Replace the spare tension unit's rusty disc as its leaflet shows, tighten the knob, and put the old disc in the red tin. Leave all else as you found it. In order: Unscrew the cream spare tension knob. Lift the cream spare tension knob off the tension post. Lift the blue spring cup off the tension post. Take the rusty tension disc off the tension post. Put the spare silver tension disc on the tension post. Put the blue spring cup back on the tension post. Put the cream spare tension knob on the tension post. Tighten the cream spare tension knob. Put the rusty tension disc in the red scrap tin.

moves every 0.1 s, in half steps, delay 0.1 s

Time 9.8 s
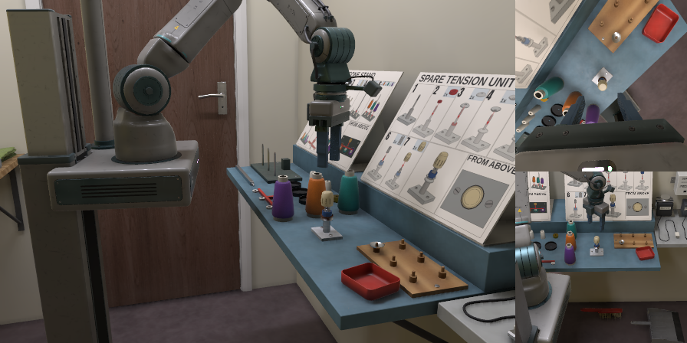C515 R533554468500600500450500413061e491448530

R500502500
hold
hold
R504508494500500500478
R508520488
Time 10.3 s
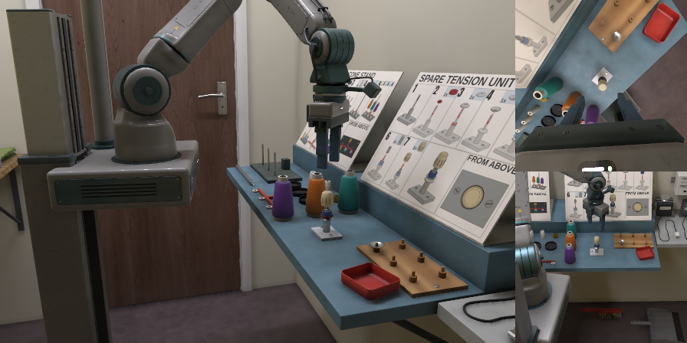C515 R533555468500600500450500413061e491448530

R506532489
R500538496
R494536502500502500500
R493530505
R496518502
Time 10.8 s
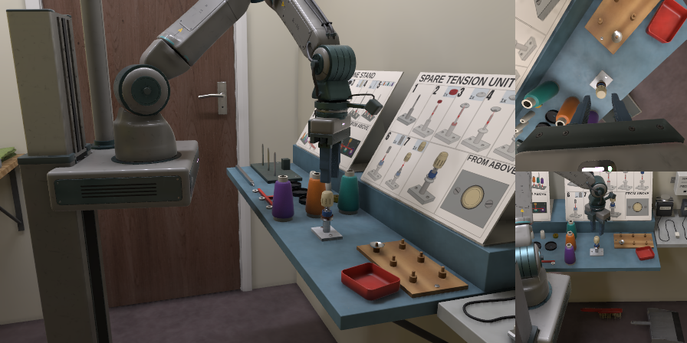C515 R533563466500600500450500414039e496452528

R498510501
hold
hold
hold
R499512503
R499524503
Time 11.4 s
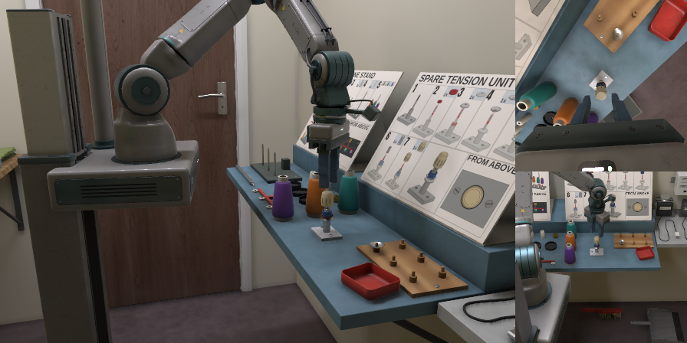C515 R533565467500600500450500414039e497453527

R498528501
R498528501
R500528500
R500528500
R500520500
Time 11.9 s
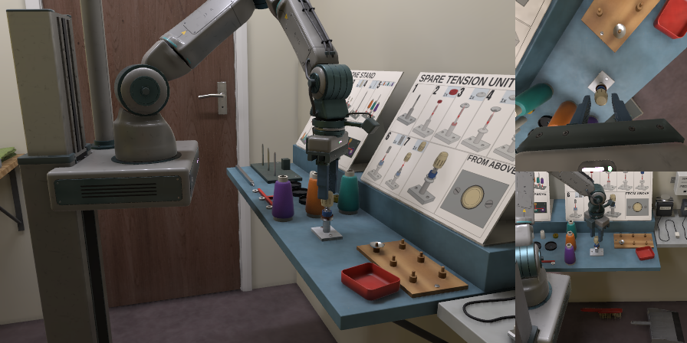C515 R532572467500600500450500414039e500457526

R500510500
R500504500
hold
hold
R500498500500500500462
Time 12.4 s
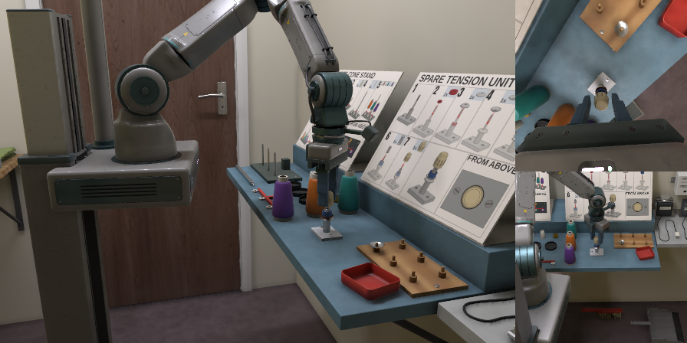C515 R532575467500600500450500414039e501458526

hold
hold
hold
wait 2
R500500500502454499500
R500500500502408499500
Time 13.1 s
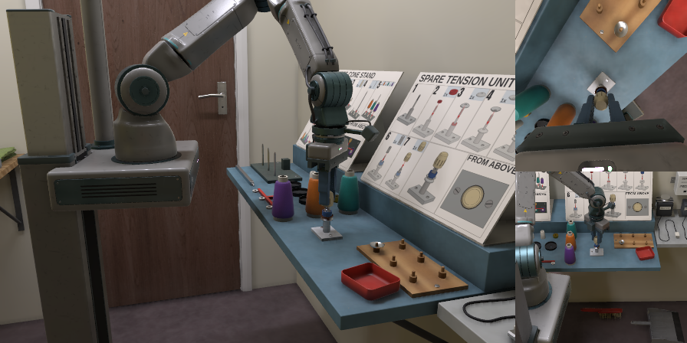C515 R532575467500600500450500414024e501458526

R500500500502388499500
R500500500502388499500
R501500502502388499500
R501500502502388499500
R501500502502388499500
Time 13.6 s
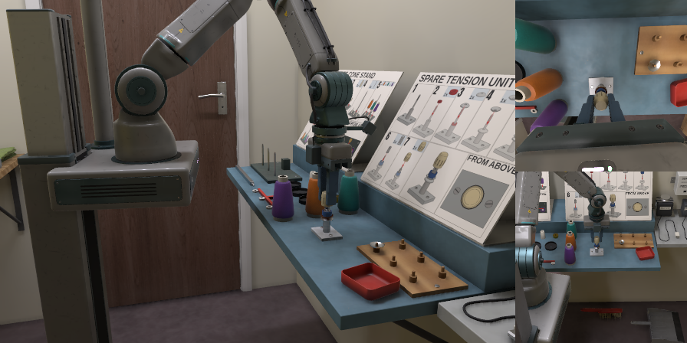C515 R532575467500600499540500408024e498452516

R501500502502388499500
R501500502502388499500
R501500502502388499500
R501500502502388499500
R501500502503388501500
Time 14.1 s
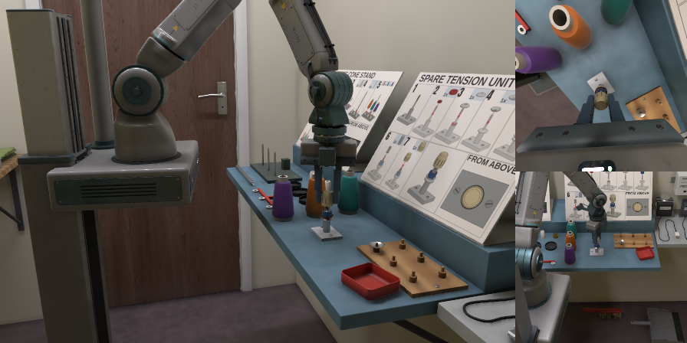C515 R532575467500600499599500486024e493447505

R498500501503388501500
R498500501502388499500
R498500501502388499500
R498498501503388501500
R498498501503388501500
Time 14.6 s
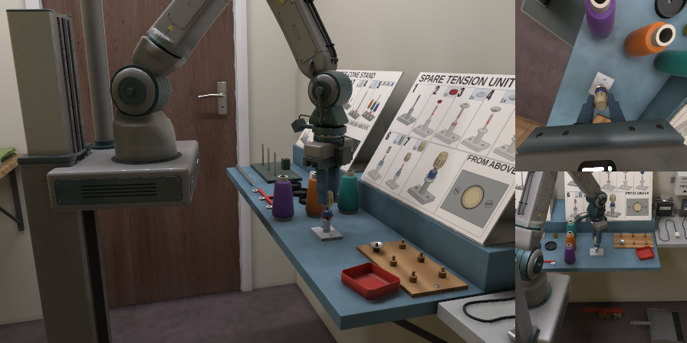C515 R532575467500600499563500577024e490444494

R498498501502388499500
R498498501502388499500
R498498501502388499500
R498498501502388499500
R498498501502388499500
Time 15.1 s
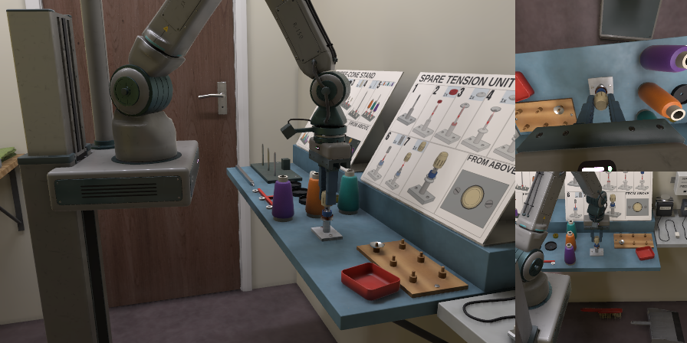C515 R532575467500600500467500594024e486443484

R498498501500388500500
R498498501500388500500
R498498501502388499500
R498498501502388499500e486506467
R498498501500388500500
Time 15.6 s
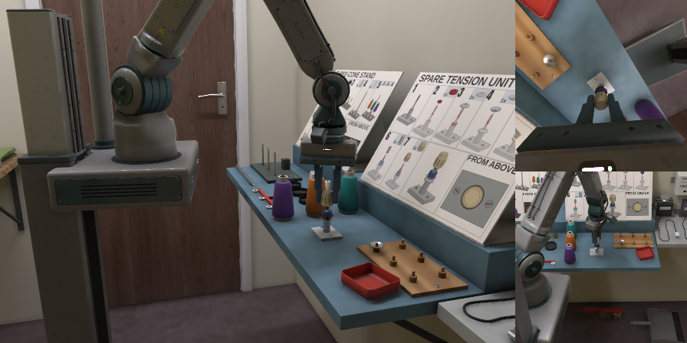C515 R532575467500600500402500520024e482444474

R498498501500388500500
R498498501500388500500
R499498498500388500500
R499498498500388500500
R500498500500396500500
